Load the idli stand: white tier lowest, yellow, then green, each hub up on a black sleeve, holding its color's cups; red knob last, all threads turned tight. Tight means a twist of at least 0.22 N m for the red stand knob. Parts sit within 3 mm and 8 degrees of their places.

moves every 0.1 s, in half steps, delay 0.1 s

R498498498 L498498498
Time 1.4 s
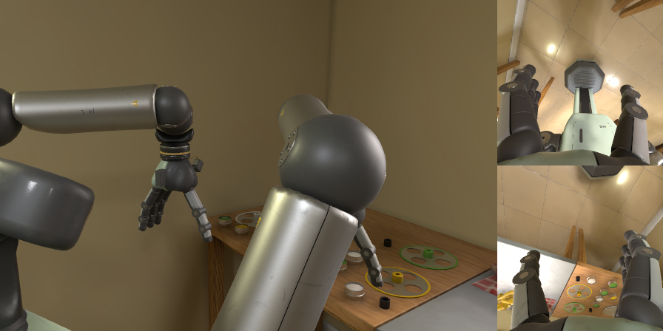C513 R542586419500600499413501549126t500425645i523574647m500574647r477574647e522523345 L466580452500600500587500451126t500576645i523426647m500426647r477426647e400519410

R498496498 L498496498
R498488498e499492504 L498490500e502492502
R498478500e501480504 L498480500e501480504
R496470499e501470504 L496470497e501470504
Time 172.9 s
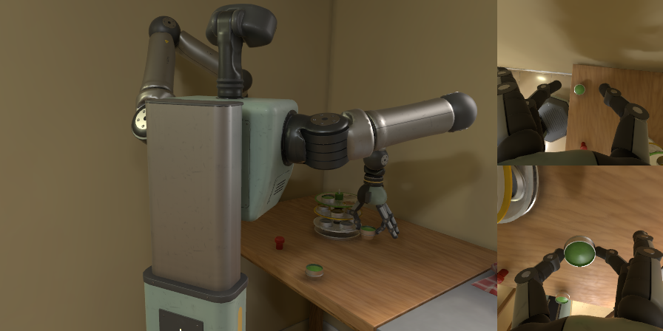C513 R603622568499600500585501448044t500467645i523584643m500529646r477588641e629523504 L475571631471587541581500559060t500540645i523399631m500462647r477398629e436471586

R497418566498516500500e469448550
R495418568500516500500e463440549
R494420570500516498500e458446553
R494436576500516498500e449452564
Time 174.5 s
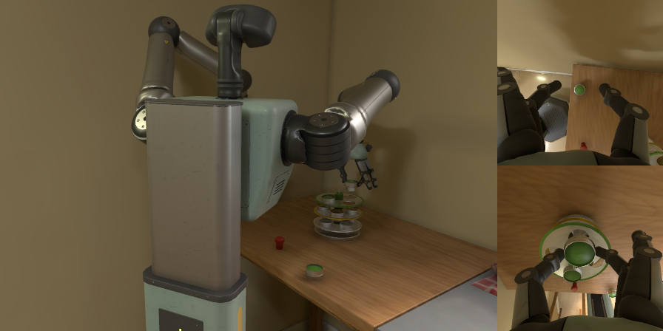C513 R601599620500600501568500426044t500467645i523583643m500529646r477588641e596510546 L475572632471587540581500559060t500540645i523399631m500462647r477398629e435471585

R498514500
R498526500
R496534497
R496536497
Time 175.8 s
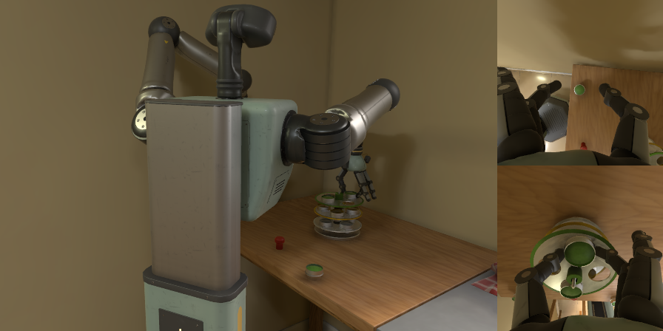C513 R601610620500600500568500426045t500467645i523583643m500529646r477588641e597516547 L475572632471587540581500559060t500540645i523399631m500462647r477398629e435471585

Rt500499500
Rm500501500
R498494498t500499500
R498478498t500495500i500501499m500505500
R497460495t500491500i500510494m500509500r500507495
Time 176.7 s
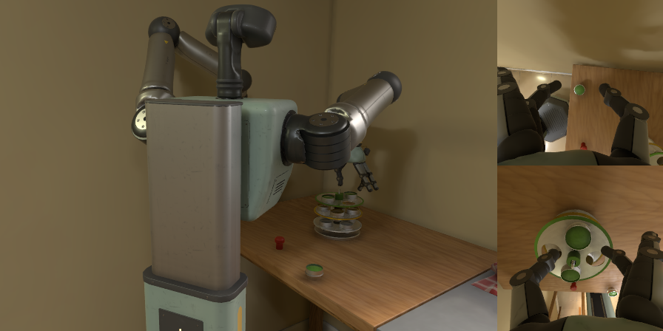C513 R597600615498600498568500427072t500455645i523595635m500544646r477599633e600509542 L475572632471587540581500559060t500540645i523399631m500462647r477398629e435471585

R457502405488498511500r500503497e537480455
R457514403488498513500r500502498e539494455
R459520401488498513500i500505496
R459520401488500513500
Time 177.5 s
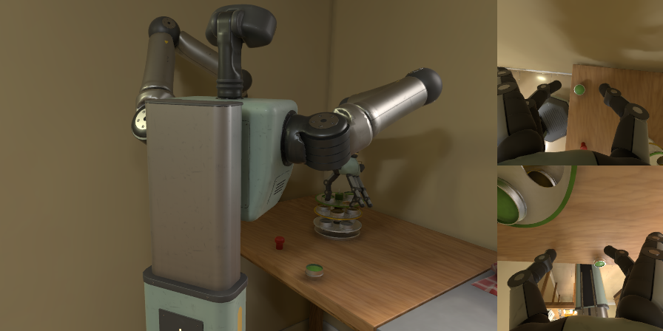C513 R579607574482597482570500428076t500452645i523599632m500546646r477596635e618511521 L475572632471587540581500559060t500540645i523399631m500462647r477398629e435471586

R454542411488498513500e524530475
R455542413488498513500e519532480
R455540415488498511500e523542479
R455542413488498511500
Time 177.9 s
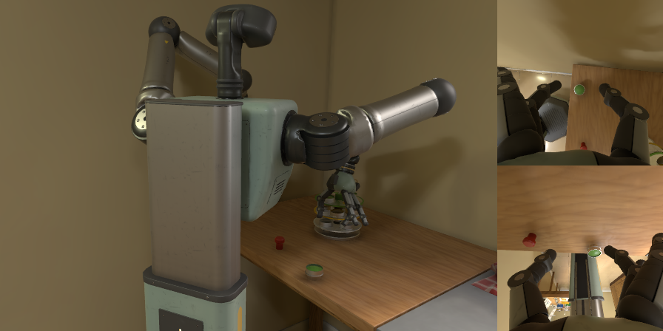C513 R569616555474593474571500429076t500452645i523602629m500546646r477595635e624519515 L475572632471587540581500559060t500540645i523399631m500462647r477398629e435471586

R455542413488500513500
R457540413488500513500
R459538418491498509500
R462536426493498505500
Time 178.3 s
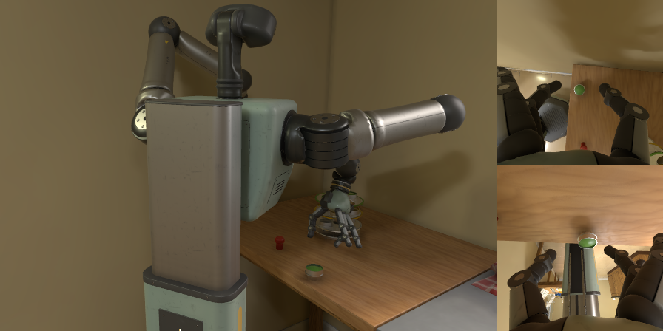C513 R560624538467588467571500430076t500452645i523602629m500546646r477595635e627526511 L475572632471587540581500559060t500540645i523399631m500462647r477398629e435471586

R469528443495500503500e505520495
R479518461
R491508481
hold
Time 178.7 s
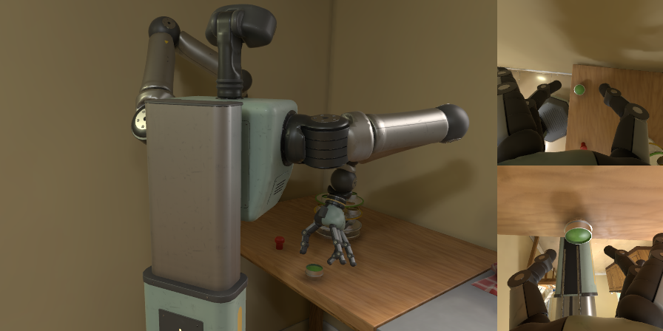C513 R554630526465586463571500430076t500452645i523602629m500546646r477595635e628531509 L475572632471587540581500559060t500540645i523399631m500462647r477398629e436471586

hold
R498498500
hold
R498502500t500503500m500496500r500507494
R498512502502500500500t500506500m500493500
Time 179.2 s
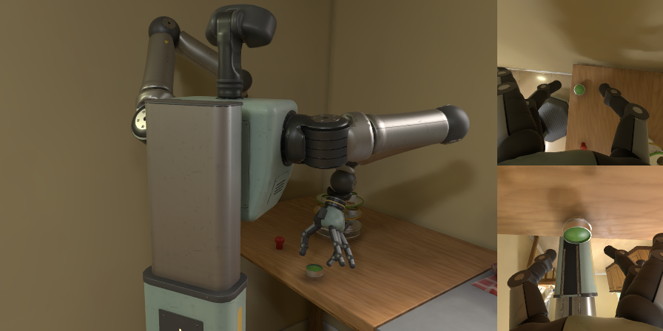C513 R553630525465586463571499430076t500452645i523602629m500546646r477595635e628532509 L475572632471587540581500559060t500540645i523399631m500462647r477398629e436471586

R498524502t500510500m500490500
R498536502t500511500m500489500
R498536502t500511500m500488500
R498526500t500510500m500495500
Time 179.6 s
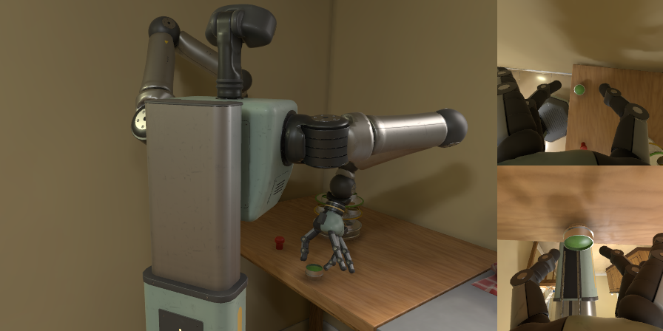C513 R553636525465586464571500430059t500460645i523602629m500537646r477600632e628535511 L475572632471587540581500559060t500540645i523399631m500462647r477398629e436471586

R498512500t500505500m500495500
R498504498t500501500m500499500
Rt500503499i500498502m500492498r500501499
Rt500507498i500495504m500485496r500498501
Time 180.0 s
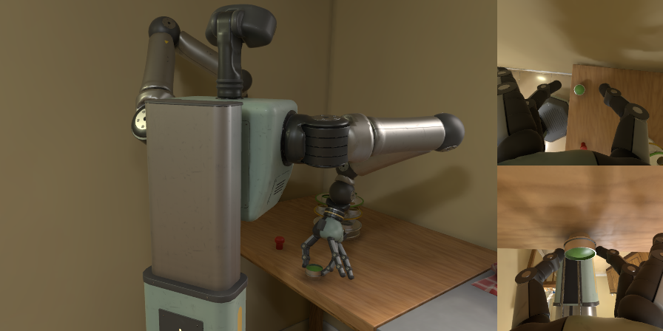C513 R553639526465586464571500430046t500467645i523602629m500531646r477600632e627537512 L475572632471587540581500559060t500540645i523399631m500462647r477398629e436471586

Rt500510498i500494505m500482496r500495504
Rt500510498i500494505m500484496r500494505
Rt500512497i500494505m500484496r500495503
Ri500493505r500497502
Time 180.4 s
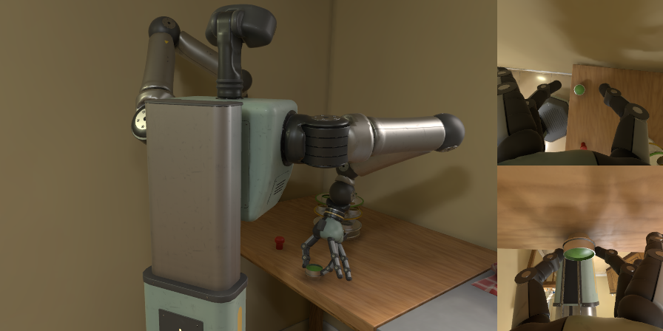C513 R553640526465586464571500430044t500467645i523595635m500529646r477592638e627537512 L475572632471587540581500559060t500540645i523399631m500462647r477398629e436471586

Ri500493504r500498502
R498492500t500511498i500493504r500494503
R498484498i500493504r500496502
R500464500i500493504r500499500
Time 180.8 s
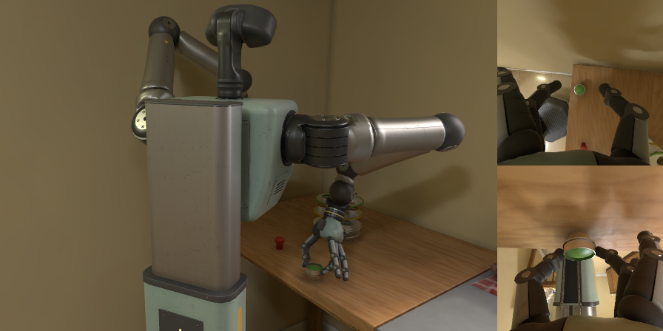C513 R553639526465586464571500430044t500467645i523588640m500529646r477586642e627537512 L475572632471587540581500559060t500540645i523399631m500462647r477398629e436471586

R502440502i500493504
R509430519500512500500i500493503
R525440542500530500500e508468457
R538450564500544500500e511476451
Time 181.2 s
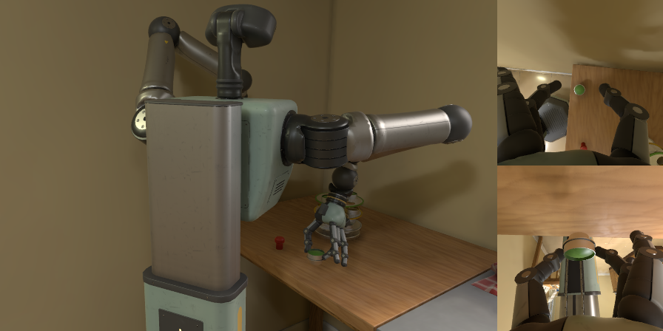C513 R556625530461586468564500423044t500467645i523578644m500529646r477583644e629529504 L475572632471587540581500559060t500540645i523399631m500462647r477398629e436471586

R546458577500554500500e511490449
R547462581500556500500e508494459
R547462583500556500500e507496467
R545462583500556500500e506498475
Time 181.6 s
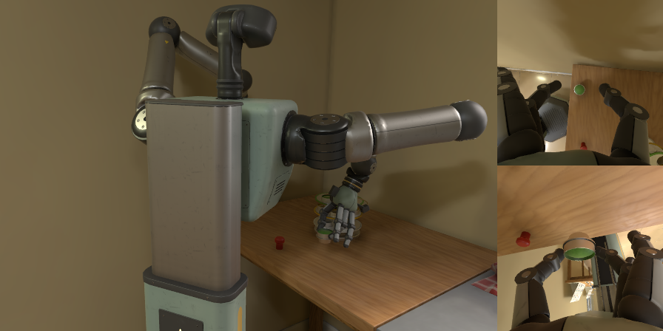C513 R565618546452586484532500405044t500467645i523577645m500529646r477583644e631528496 L475572632471587540581500559060t500540645i523399631m500462647r477398629e436472586

R545464581500556500500e505498478
R545464581500556500500e504496484
R545462583502556498500e501496492
R545462583500558498500e500498500
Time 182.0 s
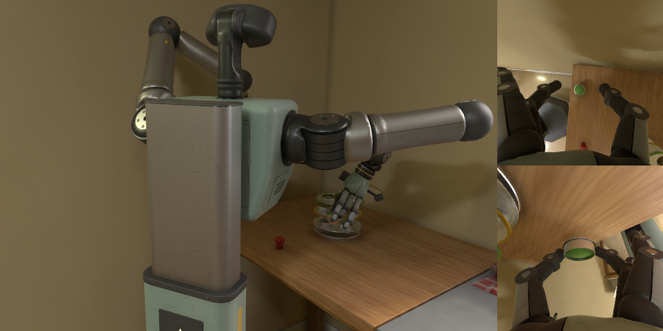C513 R575610565450586505490500400044t500467645i523577645m500529646r477583644e632527491 L475572632471587540581500559060t500540645i523399631m500462647r477398629e436471586

R543462583500558500500e499494504
R541464582500556500500
R541464582502554498500
R539470582502550500500
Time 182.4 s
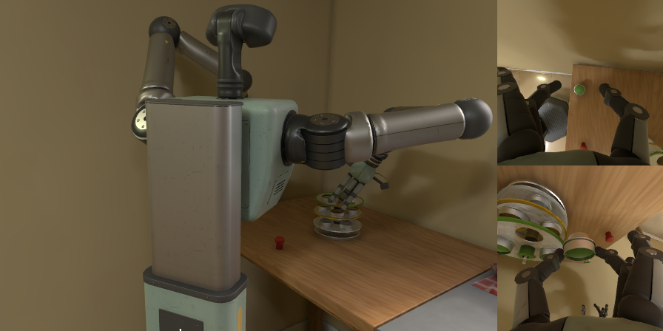C513 R586603584457587525449500414044t500467645i523577645m500529646r477583644e632526492 L475572632471587540581500559060t500540645i523399631m500462647r477398629e436471586

R537482580500542500500
R531492569500530500500
R520498547500514498500
R509500523502504498500
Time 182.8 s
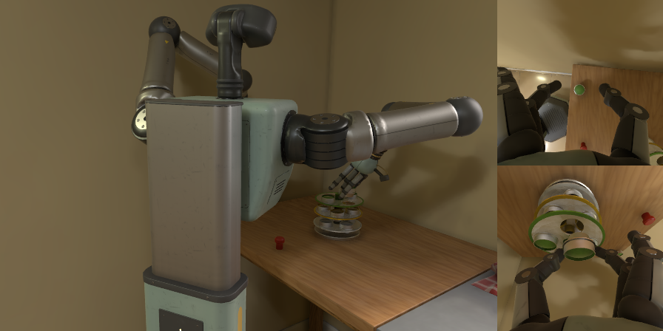C513 R594600600465587536428500431044t500467645i523577645m500529646r477583644e630525499 L475572632471587540581500559060t500540645i523399631m500462647r477398629e436471586

R501500506
hold
hold
hold
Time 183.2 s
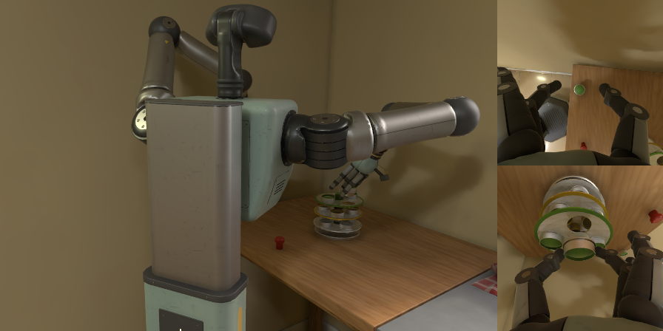C513 R595600602466586537427501431044t500467645i523577645m500529646r477583644e630526501 L475572632471587540581500559060t500540645i523399631m500462647r477398629e435471585

R498506498
R498514498498502502500
R501524496
R501532496500500500500e499506506
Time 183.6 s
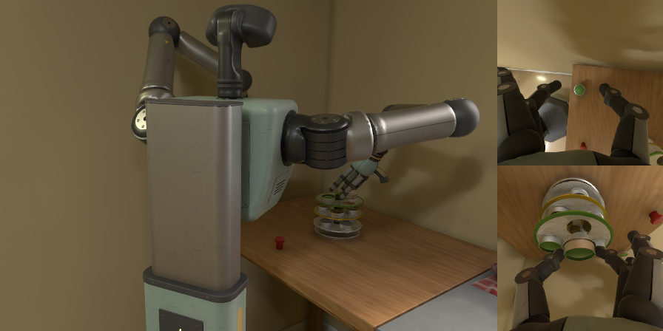C513 R595603602465587536427499432044t500467645i523577645m500529646r477583644e630527502 L475572632471587540581500559060t500540645i523399631m500462647r477398629e435471586

R499536496
R496532497
R498524498
R498510500
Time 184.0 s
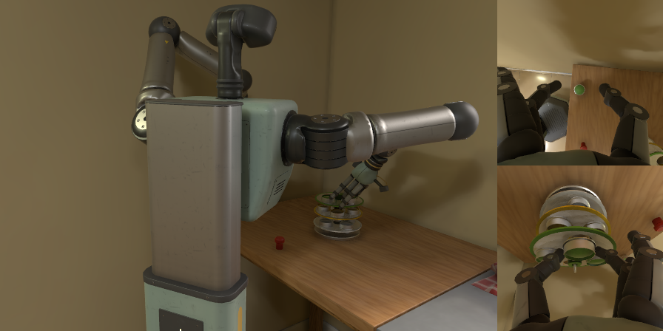C513 R595611602466587536427500432044t500467645i523577645m500529646r477583644e630529502 L475572632471587540581500559060t500540645i523399631m500462647r477398629e435471585

R498502498
R498500498
hold
hold
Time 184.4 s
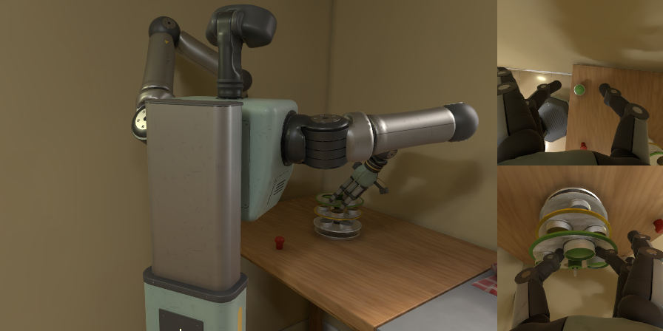C513 R595611602466587536427500432044t500467645i523577645m500529646r477583644e630529502 L475572632471587540581500559060t500540645i523399631m500462647r477398629e435471585

Rt500508498m500488497r500505497
Rt500503499m500496499r500502499
Rt500499500m500501500r500499500
Rr500499501
Rt500499500
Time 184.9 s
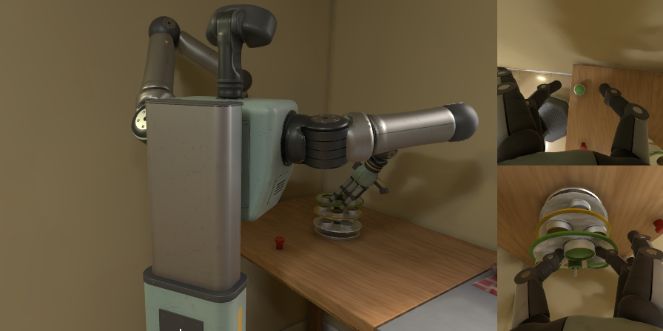C513 R595611602466587536427500432047t500466645i523577645m500531646r477583644e630529502 L475572632471587540581500559060t500540645i523399631m500462647r477398629e435471585

R498494500t500499500m500501500
R498480500t500497500i500506497m500504500r500504498
R494464499t500492500i500511495m500508500r500509494
R480452499t500490500i500513493m500510500
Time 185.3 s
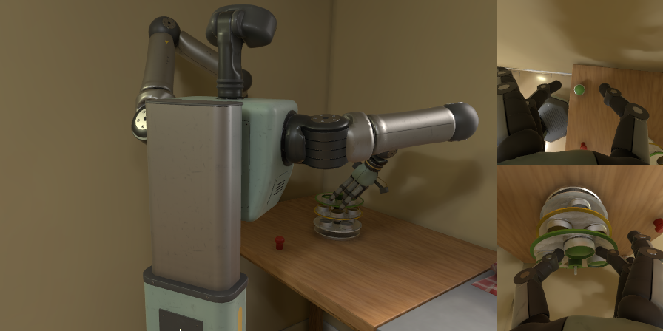C513 R595610602466587536427500432049t500465645i523579644m500532646r477584643e630529502 L475572632471587540581500559060t500540645i523399631m500462647r477398629e435471585

R462448501500502500500t500489500i500515490m500511500r500511492
R434458507i500514490m500508500
R412476512500502500500i500511492m500505500r500507495
R399498516r500504496e483492550
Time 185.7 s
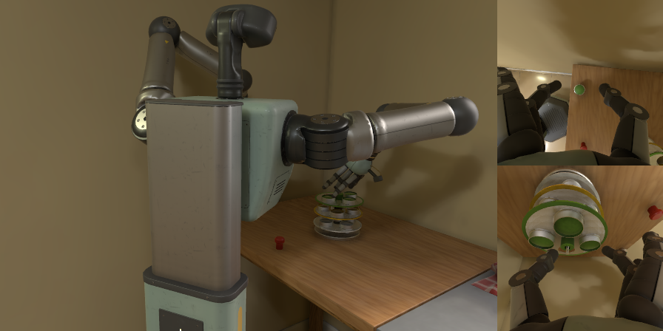C513 R587600603466586537426500432071t500455645i523596634m500543646r477594636e629525503 L475572632471587540581500559060t500540645i523399631m500462647r477398629e435471586

R399516516500502500500i500503498r500504496
R399524516r500506495
R397524516
R399524516
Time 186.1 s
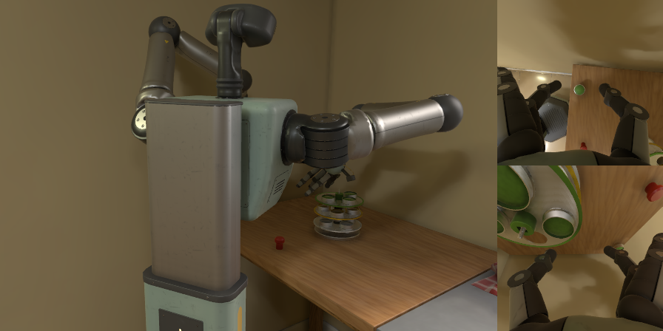C513 R566602607466587537425500433075t500453645i523603629m500545646r477600631e625525515 L475572632471587540581500559060t500540645i523399631m500462647r477398629e436471586

R401526517500502500500e462508569
R399524516e453508574
R399524516500502500500e449514574
R401528519500504500500e444516573
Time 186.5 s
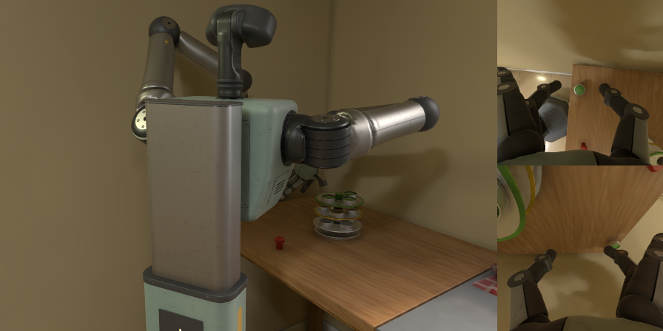C513 R544608611467587537425500434075t500453645i523602629m500545646r477603629e617527530 L475572632471587540581500559060t500540645i523399631m500462647r477398629e436471586

R402532521500506500500e438522572
R404532521502510500500e432524569
R404534521502512500500e426526567
R404534521500510500500e421528562
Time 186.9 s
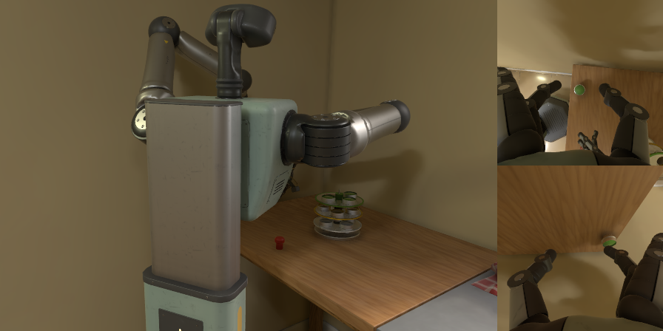C513 R520616616469587539421500439075t500453645i523602629m500545646r477603629e599532549 L475572632471587540581500559060t500540645i523399631m500462647r477398629e436471586

R402534521500510500500e413528559
R404534521500512500500e410530552
R406534521502512500500e409528546
R410534520502508500500
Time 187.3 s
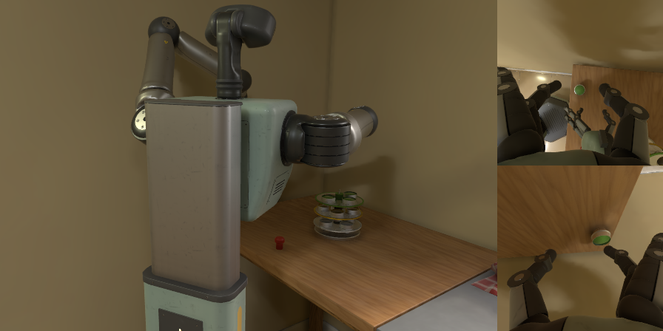C513 R498624622473587541416499446075t500453645i523602629m500545646r477603629e579538561 L475572632471587540581500559060t500540645i523399631m500462647r477398629e436471586

R421532517500506500500
R442524512
R463514505
R484506500
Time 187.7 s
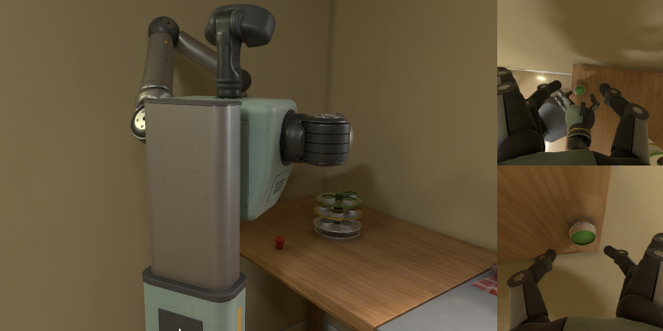C513 R483630626474587542414500449075t500453645i523602629m500545646r477603629e565543565 L474572632471587540581500559060t500540645i523399631m500462647r477398629e436471586

hold
hold
hold
hold
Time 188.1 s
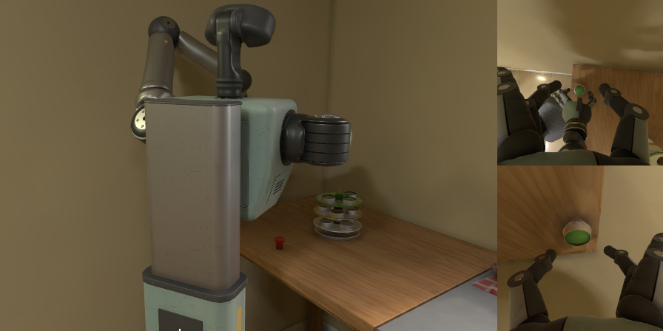C513 R482631626474587543414500449075t500453645i523602629m500545646r477603629e565544565 L475572632471587540581500559060t500540645i523399631m500462647r477398629e436471586

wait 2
R502496498
hold
R502498498
hold
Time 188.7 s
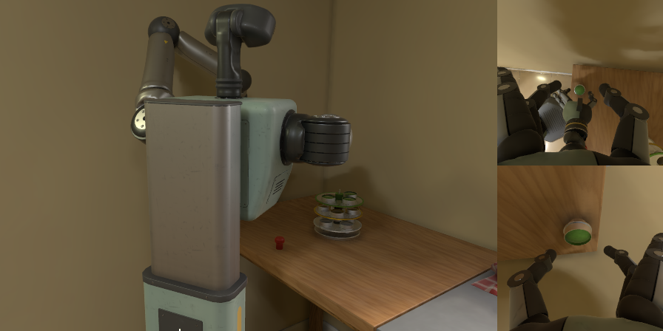C513 R482631626474587543414500449075t500453645i523602629m500545646r477603629e565544565 L475572632471587540581500559060t500540645i523399631m500462647r477398629e436471586

hold
R500506498t500504500m500496500
R502516500502500500500t500507500m500493500
R502528500t500510500m500490500
R502536500t500512500m500489500
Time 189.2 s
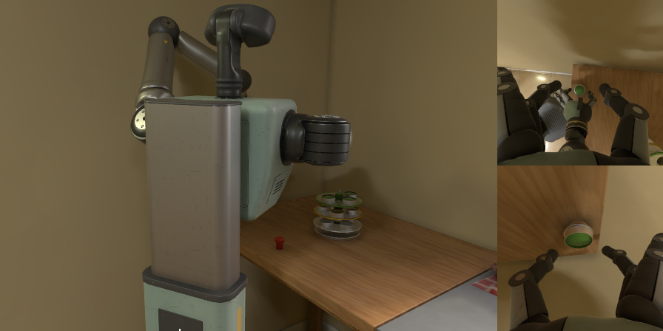C513 R482635626474586543414500449064t500458645i523602629m500539646r477603629e565546565 L475572632471587540581500559060t500540645i523399631m500462647r477398629e436471586

R500530500t500512500m500488500
R500518498t500501500m500497500
R501506496t500505500i500499501m500492499r500498501
Rt500508498i500495504m500487497r500495504
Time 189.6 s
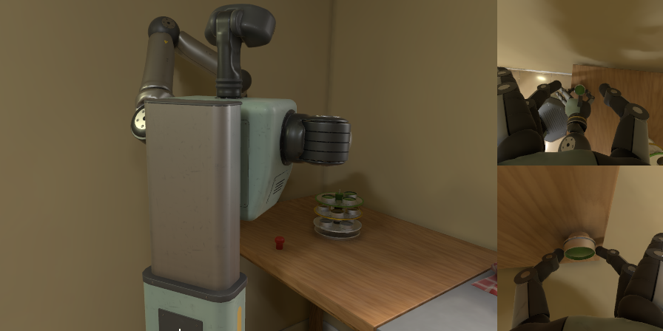C513 R482640626474586543414500449048t500465645i523602630m500531646r477602630e564549565 L475572632471587540581500559060t500540645i523399631m500462647r477398629e436471586

R500498498t500511498i500492506m500484496r500494505
Rr500494505
Rt500512498i500494505m500484496r500494505
Ri500493504r500493505
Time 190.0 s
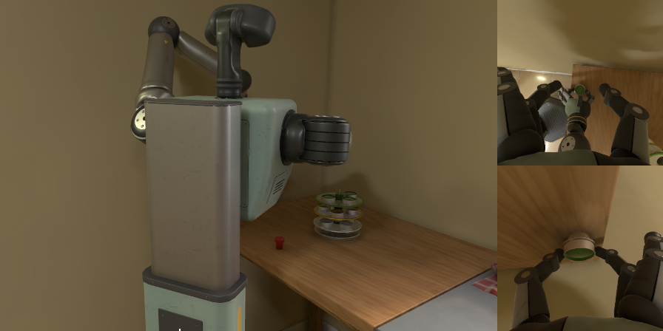C513 R482640626474586543414500449045t500467645i523595636m500529646r477595636e564549565 L475572632471587540581500559060t500540645i523399631m500462647r477398629e436471586

Ri500493504r500493505
Ri500493504r500493504
Ri500493504m500483496r500494504
R502488498
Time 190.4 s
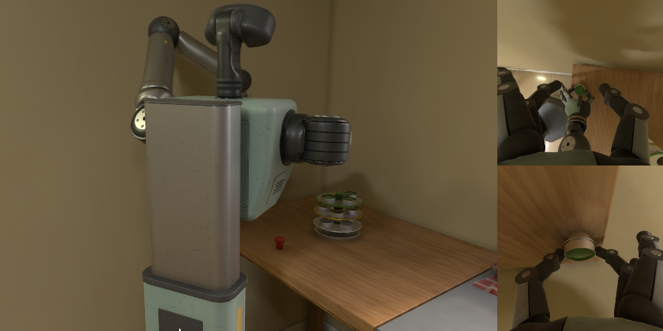C513 R482640626474586543414500449044t500467645i523586641m500529646r477587641e564549565 L475572632471587540581500559060t500540645i523399631m500462647r477398629e436471586

R503474496i500493504r500496502
R505450497i500494503r500499501e510468501
R513432496500502500500e516456500
R539434497500504500500r500499500e535462493
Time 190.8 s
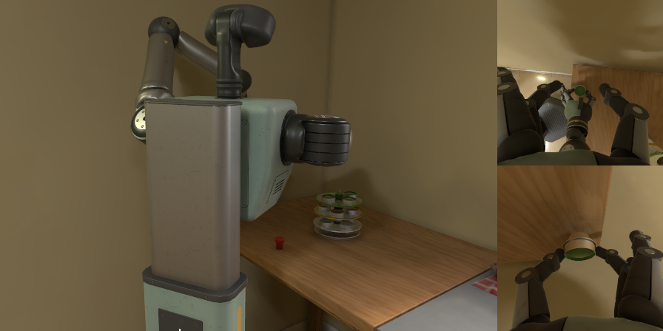C513 R483630626474586543414500449044t500467645i523579645m500529646r477585642e566543565 L475572632471587540581500559060t500540645i523399631m500462647r477398629e436471586

R569450495500508500500r500503498e558468486
R591462496500510500500
R600468496500510500500r500499500
R602470496500510500500r500499501
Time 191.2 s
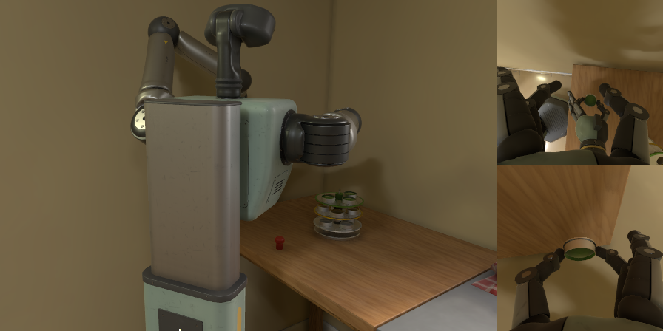C513 R498622626477586545411500454044t500467645i523578645m500529646r477587641e576538562 L475572632471587540581500559060t500540645i523399631m500462647r477398629e436471586

R602470494500510500500
R602470496500510500500r500498501e570476457
R602470496500510500500r500502499
R600470496500508500500
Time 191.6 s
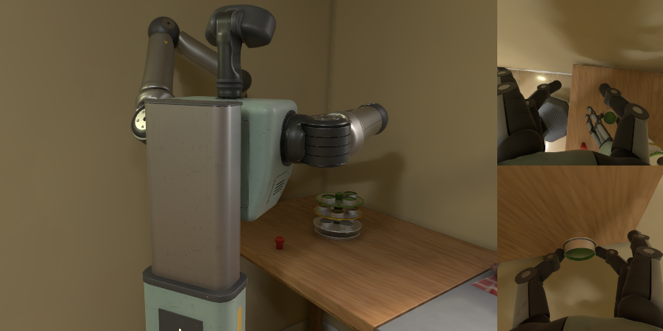C513 R521616626480586547408500461044t500467645i523578645m500529646r477584643e593533554 L475572632471587540581500559060t500540645i523399631m500462647r477398629e435471585

R602468496500510500500r500501499
R602470496500510500500r500501499
R600470496500510500500e547482452
R600470496498510500500r500498501
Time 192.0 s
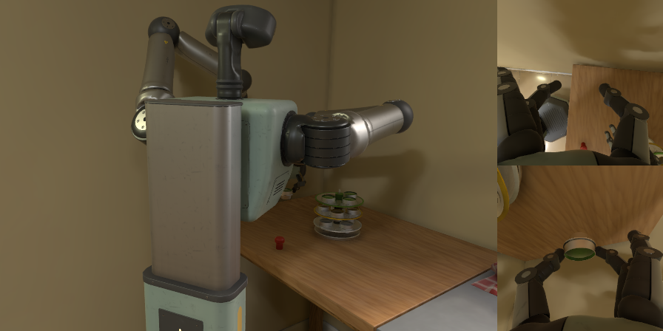C513 R546609625484586548405499469044t500467645i523578645m500529646r477587641e609529540 L475572632471587540581500559060t500540645i523399631m500462647r477398629e435471585

R602470496500510500500
R602470496500510500500
R600472496500510500500r500497501
R595474497500510500500
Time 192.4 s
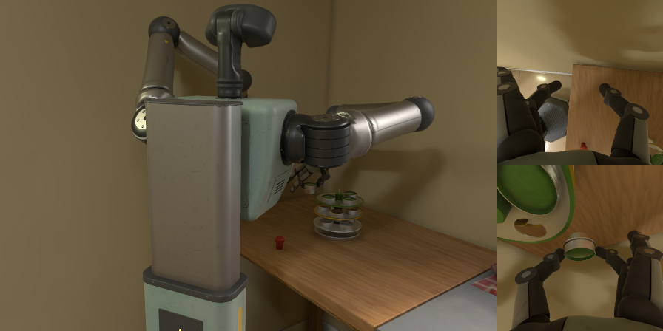C513 R566603624487586549403499475044t500467645i523578645m500529646r477585642e616527531 L475572632471587540581500559060t500540645i523399631m500462647r477398629e435471586

R587480498500508498500r500497501e519490466
R563490497r500496502e511492479
R539498497
R516500498
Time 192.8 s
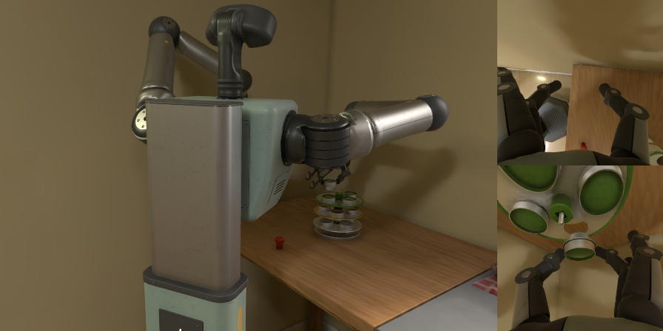C513 R582601624489587549402500479044t500467645i523578645m500529646r477580644e621526523 L475571632471587540581500559060t500540645i523399631m500462647r477398629e435471586

R504500499
hold
hold
hold
hold
